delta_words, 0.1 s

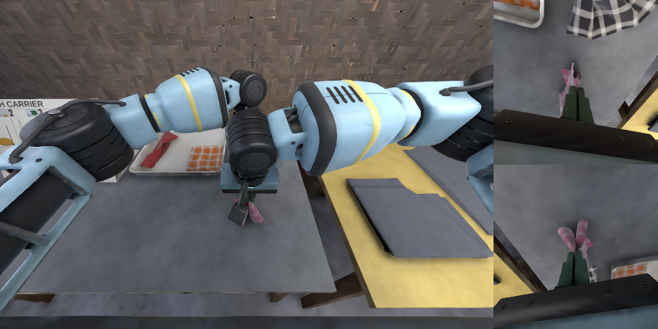R 6 354 232, 0 98 20, -100 0 0, 2. L 1 352 354, 0 99 -15, 100 0 1, 2. Base. Head 0 46. Camera 1308, 0 72 70, 100 0 0

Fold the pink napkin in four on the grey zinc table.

R up 14 tipaway 0 close 2 L up 13 tipaway 0 close 2 B500500500
